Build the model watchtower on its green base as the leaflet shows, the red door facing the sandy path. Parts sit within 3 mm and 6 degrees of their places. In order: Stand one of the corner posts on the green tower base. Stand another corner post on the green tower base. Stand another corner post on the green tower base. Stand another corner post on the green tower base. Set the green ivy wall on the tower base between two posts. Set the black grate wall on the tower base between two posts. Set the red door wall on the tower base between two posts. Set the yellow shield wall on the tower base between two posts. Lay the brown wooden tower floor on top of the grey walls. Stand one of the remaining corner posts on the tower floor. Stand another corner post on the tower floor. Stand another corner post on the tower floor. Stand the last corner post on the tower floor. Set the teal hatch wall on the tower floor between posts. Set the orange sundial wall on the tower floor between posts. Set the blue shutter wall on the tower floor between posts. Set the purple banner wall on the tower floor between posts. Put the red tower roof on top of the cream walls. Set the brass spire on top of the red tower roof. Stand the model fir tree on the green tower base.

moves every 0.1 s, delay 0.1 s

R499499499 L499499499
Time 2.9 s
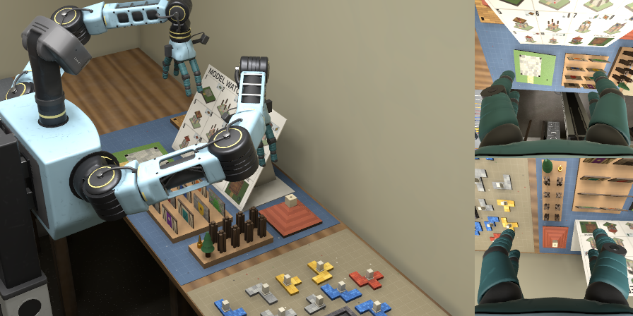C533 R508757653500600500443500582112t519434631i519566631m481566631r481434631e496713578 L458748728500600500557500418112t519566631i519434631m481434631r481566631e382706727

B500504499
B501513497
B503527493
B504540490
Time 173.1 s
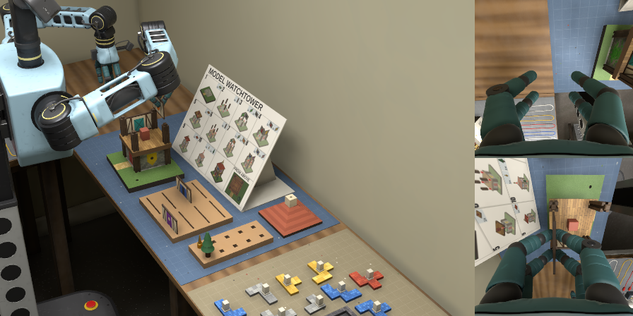C533 R437774749500600500412500453000t519494630i519507630m481506631r481494631e448714673 L393781793500600500546500411050t519533631i519467631m481467631r481533631e319734812

R500503498500500501500t500527481m500458460r500541462
R500506499500500502500
R500509499
R500510499
R500511498
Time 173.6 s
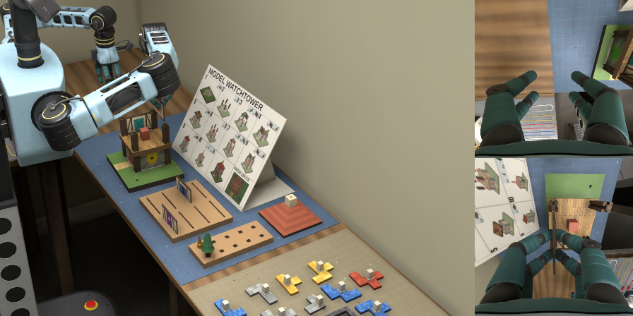C533 R437776749499600500412499453000t519494630i519507630m481506631r481494631e448715673 L393781793500600500546500411050t519533631i519467631m481467631r481533631e319734812

R499511498
R499511498
R499511499
hold
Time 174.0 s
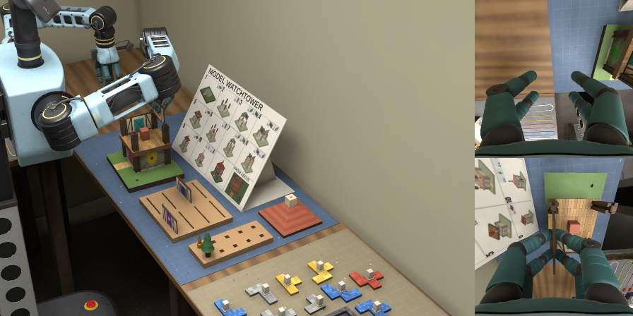C533 R437779749498600500412498453000t519494630i519507630m481506631r481494631e449717673 L393781793500600500546500411050t519533631i519467631m481467631r481533631e319734812

hold
hold
hold
hold
R500510498
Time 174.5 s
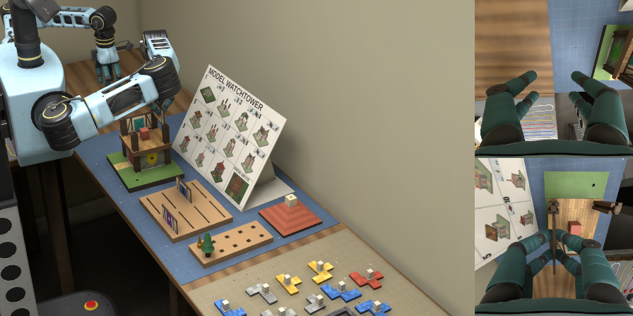C533 R437781749498600500412498453000t519494630i519507630m481506631r481494631e449718674 L393781793500600500546500411050t519533631i519467631m481467631r481533631e319734812

R500521498
R500530498
R499532499
R499528498
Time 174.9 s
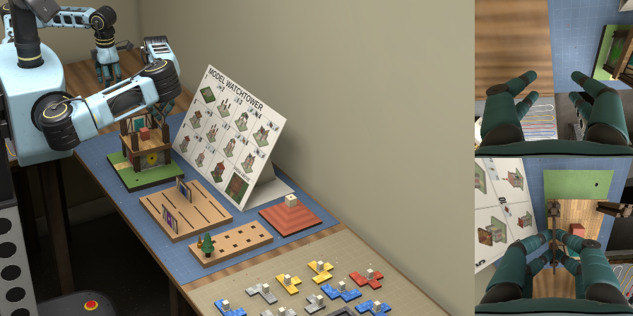C533 R437787749498600500412498453000t519494630i519507630m481506631r481494631e449720674 L393781793500600500546500411050t519533631i519467631m481467631r481533631e319734812

R499520499
R499512498
hold
hold
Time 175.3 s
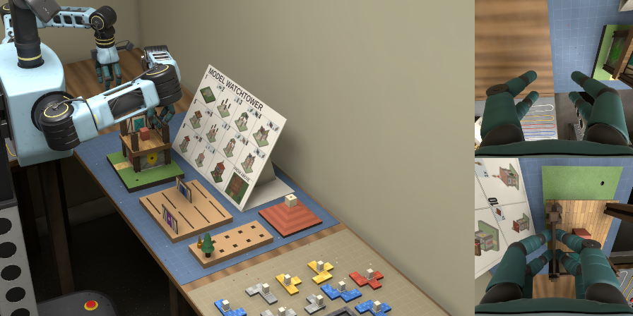C533 R437793749498600500412498453000t519494630i519507630m481506631r481494631e449724675 L393781793500600500546500411050t519533631i519467631m481467631r481533631e319734812

hold
Rt500521487i500466474m500465472r500534473
R500499499t500508496i500487493m500486493r500513493
Rt500499500i500501500m500501500r500499500
Rt500497500i500503500m500503500r500497500
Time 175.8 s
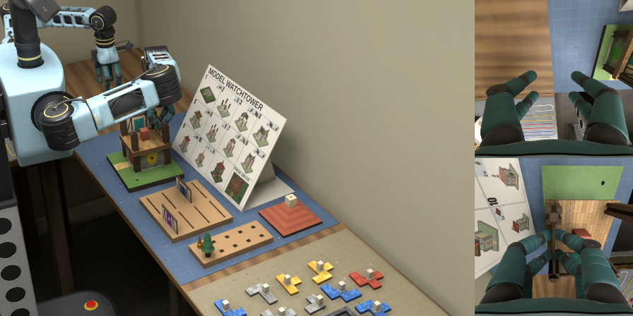C533 R437793749498600500412498453000t519493630i519507631m481507631r481492631e449724675 L393781793500600500546500411050t519533631i519467631m481467631r481533631e319734812

Rt500496500i500505500m500505500r500496500
Rt500493500i500507499m500508499r500493499
Ri500506500r500494500
Rt500497501m500504500r500496500
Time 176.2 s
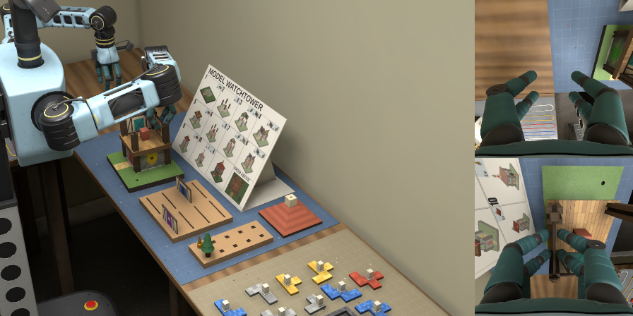C533 R437793749498600500412498453011t519487630i519513630m481514631r481487631e449724675 L393782793500600500546500411050t519533631i519467631m481467631r481533631e319734812

Ri500501501
hold
R499498499t500499500i500501500
R499488499
R499477498
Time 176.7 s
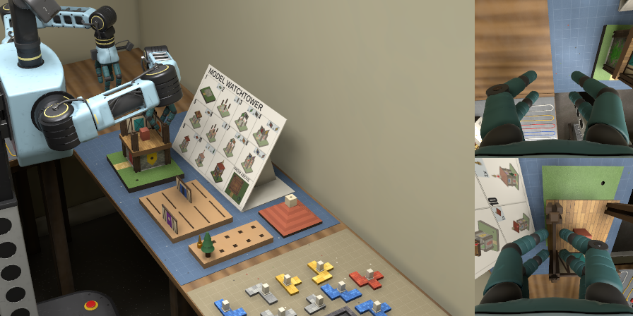C533 R437793749498600500412498453015t519485631i519516631m481516631r481484631e449724675 L393781793500600500546500411050t519533631i519467631m481467631r481533631e319734812

R500468497
R501466494
R505471483
R510478470e510485472
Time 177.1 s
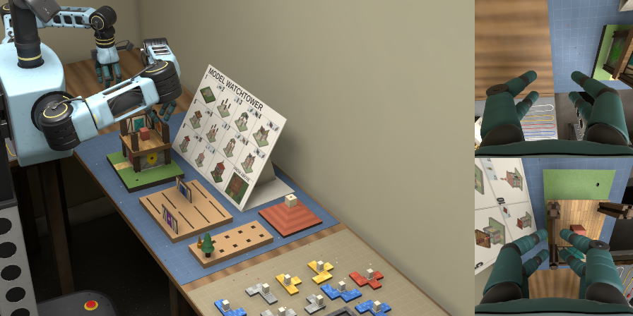C533 R437786749499600500412499453016t519484631i519516631m481516631r481484631e449720674 L393782793500600500546500411050t519533631i519467631m481467631r481533631e319734812

R516489455500499500500e516488457
R521498443
R523508435500498500500
R524516432500498500500
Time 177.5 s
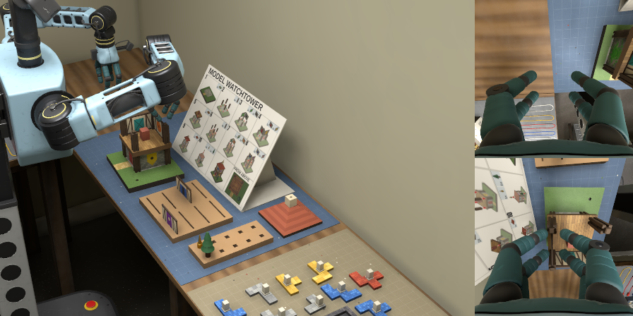C533 R442781739499600501412499453016t519484631i519516631m481516631r481484631e453716663 L393781793500600500546500411050t519533631i519467631m481467631r481533631e319734812

R524522432499497500500
R523526433499497500500
R523530434499497499500
R522534436
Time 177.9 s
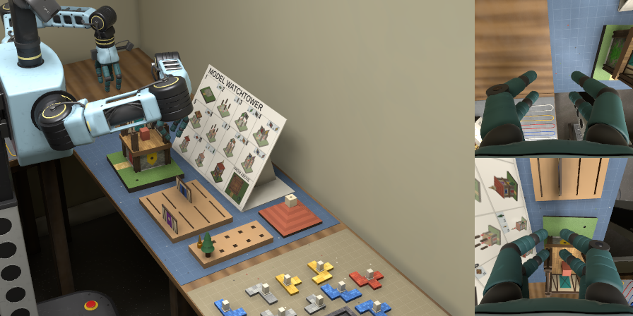C533 R450786719499600501413500451017t519484631i519516631m481516631r481484631e458718643 L393781793500600500546500411050t519533631i519467631m481467631r481533631e319734812

R520538441
R517541448499499500500e495515457
R512539462
R507535476
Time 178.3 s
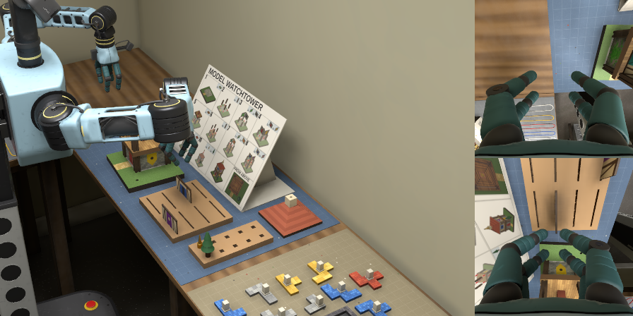C533 R457797701500600501414500449017t519484631i519516631m481516631r481484631e458723626 L393781793500600500546500411050t519533631i519467631m481467631r481533631e319734812

R503525487
R501515494
hold
hold
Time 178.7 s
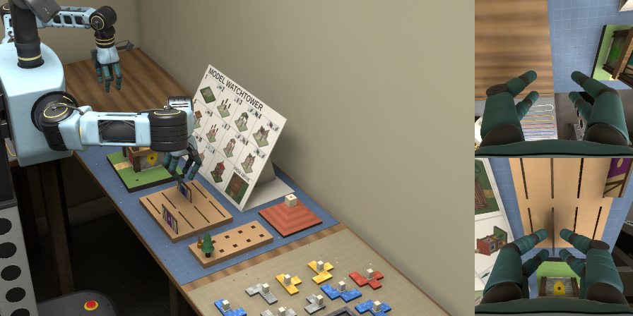C533 R459806695499600500414500449017t519484631i519516631m481516631r481484631e457726623 L393781793500600500546500411050t519533631i519467631m481467631r481533631e319734812

R499501499
hold
hold
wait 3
R500508499
